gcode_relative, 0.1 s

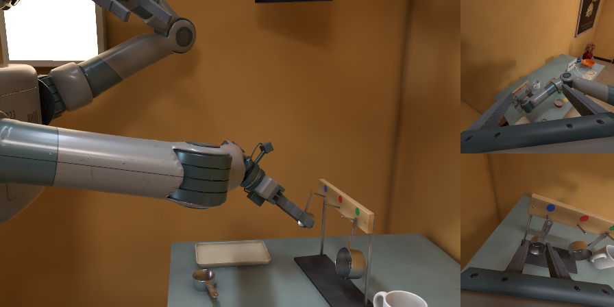R 754 135 937, 76 7 -65, 22 -96 15, 42. L 373 129 1431, 72 -48 -50, -55 -83 0, 128. Camera 524 -894 1371, 4 97 -24, 100 -4 1

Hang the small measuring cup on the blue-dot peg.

T1 G91 G1 X2.4 Y0.5 Z-0.8 A0.0 B0.0 C0.0 S27.9
